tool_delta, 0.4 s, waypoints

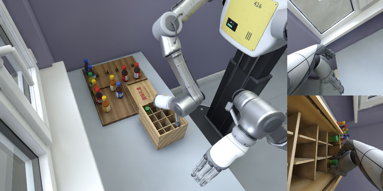R 108 843 659, 19 78 60, -95 -1 32, 9, tips 16 33 134, 17 69 135, 7 49 68, -11 47 60. L 217 632 245, 0 100 0, 81 0 58, 104, tips 9 10 133, 25 -112 135, 7 -113 135, -11 -113 131. Base. Camera 964, 0 76 65, 100 0 0

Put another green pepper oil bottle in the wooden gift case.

R499500498500500500503t500498500i500502500m500500500r500499500 L500500500500500500500 B500500500
